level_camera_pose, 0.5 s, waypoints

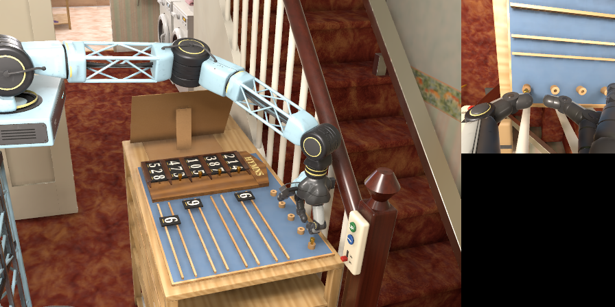R 248 859 1219, -3 100 6, -31 -7 95, 17, tips 0 -21 158, 30 125 157, 0 19 160, -30 121 160. Camera 936, 1 46 89, 100 -3 0
R562715555497600506469493595017t500500500i500500500m500500500r500500500

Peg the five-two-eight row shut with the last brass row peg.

R567716551499600505469495595017i500500501r500503497
